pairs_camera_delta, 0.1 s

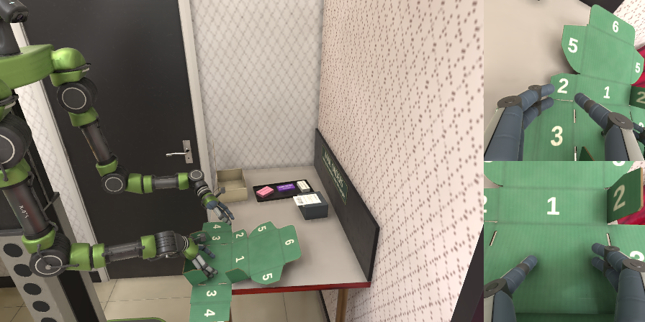R -116 403 1255, 70 63 33, 10 37 -92, 83, tips 0 -51 145, 12 49 147, -12 49 147. L -56 258 1399, 69 72 7, -5 14 -99, 30, tips 0 24 146, 12 -23 147, -12 -23 147. Base. Camera 1797, -6 -89 -45

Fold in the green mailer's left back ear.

R: position x=-1 y=+11 z=+3 rotation rx=-2.0 ry=+0.0 rz=+0.8 thumb thumb_x=+0 thumb_y=+0 thumb_z=+1 middle middle_x=+0 middle_y=+0 middle_z=+0 | L: position x=+50 y=+14 z=+21 rotation rx=-11.3 ry=-9.6 rz=-2.7 grip=-1 thumb thumb_x=+0 thumb_y=+0 thumb_z=+1 index index_x=+0 index_y=+0 index_z=-1 middle middle_x=+0 middle_y=+0 middle_z=+0 | base forward=+0 left=+0 turn_left=+0.0
